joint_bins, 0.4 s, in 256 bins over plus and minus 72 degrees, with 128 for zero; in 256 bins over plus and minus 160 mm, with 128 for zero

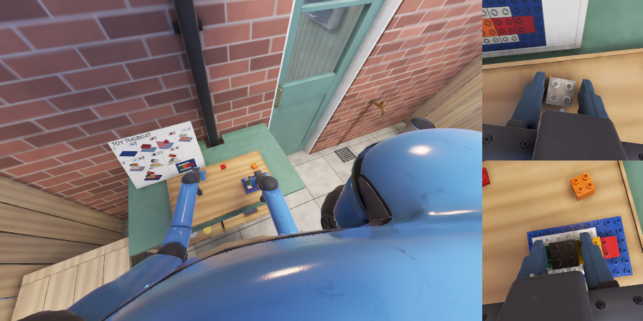R joints 5 -20 114 1 -58 -2, 444 -242 100, 59 -3 -81, -5 -100 0, 42. L joints -20 12 71 -3 -47 4, 609 34 51, 58 -17 -80, -29 -96 0, 42. Torso joints 845. Base. Camera 97 -26 897, 50 -20 -84, -37 -93 0

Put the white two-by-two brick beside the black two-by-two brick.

128 128 128 128 128 128 115 128 129 126 128 129 128 1 128 128 128 128
